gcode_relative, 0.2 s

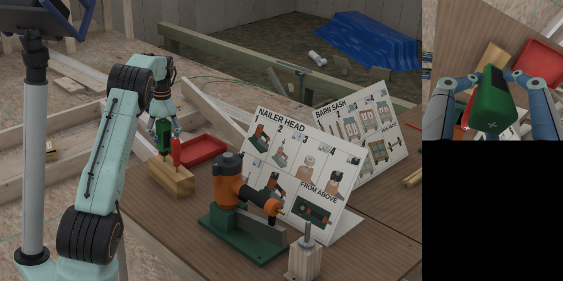R 427 408 163, 0 0 -100, 100 -4 0, 42, tips 0 -27 145, 26 15 146, -25 14 146. Base. Camera -374 -888 971, 54 70 -48, 79 -61 -1

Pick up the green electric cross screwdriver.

G91 G1 X-0.5 Y-0.8 Z9.3 A0.0 B0.0 C0.0 S26.8
